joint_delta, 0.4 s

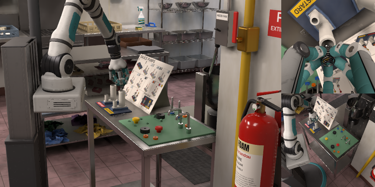R joints -61 26 110 -12 37 49, 350 457 166, 18 7 -98, 92 35 19, 20, tips 0 -18 146, 17 -6 146, 10 14 146, -10 14 146, -18 -6 146. Torso joints 744. Base. Camera 297 -1760 756, 7 96 -28, 100 -7 0

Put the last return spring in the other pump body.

R498504500499492498486t500510495i488504493m493490494r507488493l513505493 B500500500
